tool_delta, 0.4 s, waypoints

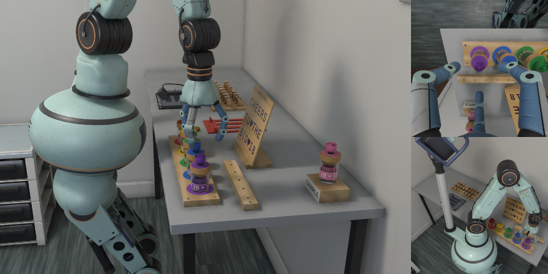R -11 430 1090, 1 100 0, 36 0 93, 77, tips 0 -48 147, 39 23 147, -40 23 147. Base. Camera 594, 0 37 93, 100 -1 0

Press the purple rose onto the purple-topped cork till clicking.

R500500450500500500513t500494500i505503500m495503500 B500500500
